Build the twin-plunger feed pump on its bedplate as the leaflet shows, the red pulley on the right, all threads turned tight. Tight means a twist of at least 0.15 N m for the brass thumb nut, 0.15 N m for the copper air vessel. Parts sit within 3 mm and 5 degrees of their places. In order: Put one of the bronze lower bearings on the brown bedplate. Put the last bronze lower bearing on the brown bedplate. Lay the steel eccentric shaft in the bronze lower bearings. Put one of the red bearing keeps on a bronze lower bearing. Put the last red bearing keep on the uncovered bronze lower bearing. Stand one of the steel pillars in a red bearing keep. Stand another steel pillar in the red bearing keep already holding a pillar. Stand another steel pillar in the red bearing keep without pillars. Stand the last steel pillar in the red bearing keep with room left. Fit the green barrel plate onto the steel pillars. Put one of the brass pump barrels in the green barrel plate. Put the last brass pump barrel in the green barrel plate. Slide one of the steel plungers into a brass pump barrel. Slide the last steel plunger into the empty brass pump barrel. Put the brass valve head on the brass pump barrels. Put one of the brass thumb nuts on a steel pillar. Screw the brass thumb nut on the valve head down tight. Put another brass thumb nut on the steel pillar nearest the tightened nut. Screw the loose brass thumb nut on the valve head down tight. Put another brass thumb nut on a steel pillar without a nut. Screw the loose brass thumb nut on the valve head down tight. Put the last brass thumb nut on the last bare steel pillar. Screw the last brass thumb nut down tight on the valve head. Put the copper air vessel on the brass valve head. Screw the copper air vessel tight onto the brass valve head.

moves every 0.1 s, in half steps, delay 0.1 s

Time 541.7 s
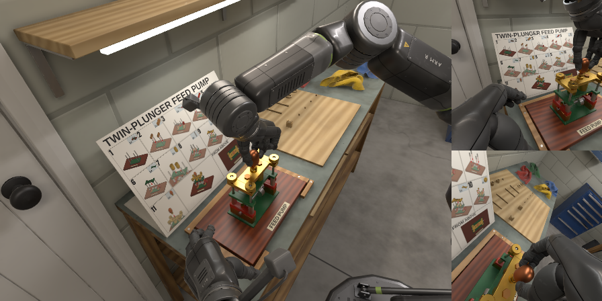C541 R508605359500600500562500578020t514528624i524564625m506564625r490543556l478542551e561546374 L494615307529579554573518434096t515512623i521394624m504394625r487393622l472396602e539597200

R504498501t502507498i499497499m500496498
Rt502506499m500497499
Rt501505499i500498499m500498499r500500501
Rt500502500i500499500m500499500r500500501
R501498501t500499500i500501500m500501500r500500499
Rr500500499
Rt500498500i500502500m500502500
Rt500498500i500502500m500502500
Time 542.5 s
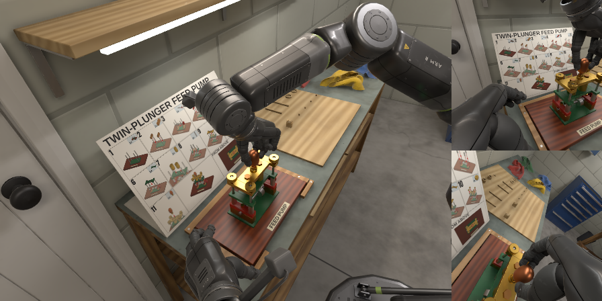C541 R509605359500600500563500578024t515526624i524566625m506565625r490543556l478542551e561546374 L494615307529579554573518434096t515512623i521394624m504394625r487393622l472396602e539597200

Rt500497500i500503500m500503500
Rt500498500i500503500m500503500r500499501l500499501
Rr500497503
Rr500498506l501498505
R503498503499496501500m500501500r500499504l500499504
R503498503499460501500r500500503
